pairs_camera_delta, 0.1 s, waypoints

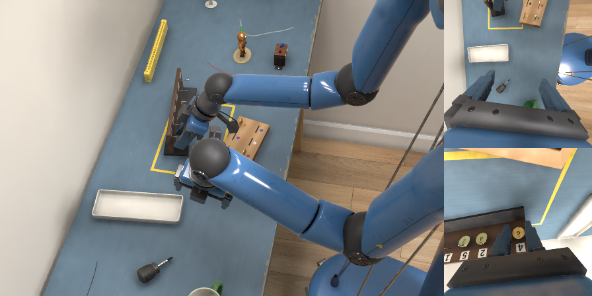R -106 -25 1734, -46 52 73, -7 79 -61, 31. L -40 95 1415, -8 34 94, 93 36 -5, 94. Base. Camera 1401, -6 -61 -79

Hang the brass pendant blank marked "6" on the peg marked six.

R: position x=+1 y=+0 z=+0 rotation rx=-0.3 ry=+0.5 rz=+0.2 grip=-31 | L: position x=+0 y=+0 z=+0 | base forward=+0 left=+0 turn_left=+0.0
